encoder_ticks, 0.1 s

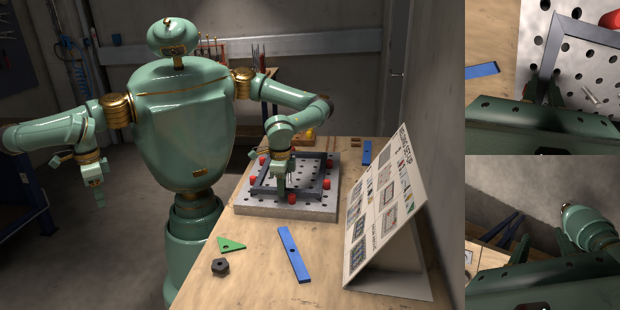R joints 88 84 -66 131 -126 122 96, 366 -359 172, 1 0 -100, -100 1 -1, 50. L joints 81 41 -75 111 116 -119 -24, 467 171 70, -1 0 -100, -75 66 0, 20. Torso joints 258. Base. Camera 1335 -329 674, -84 33 -42, 41 91 -10
3047,3003,1293,3542,609,3433,3143,50,2965,2514,1190,3308,3371,699,1772,20,258,0,0,2048

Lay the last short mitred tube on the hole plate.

3046,3003,1292,3542,609,3432,3143,50,2957,2515,1190,3309,3359,704,1768,10,258,0,0,2048
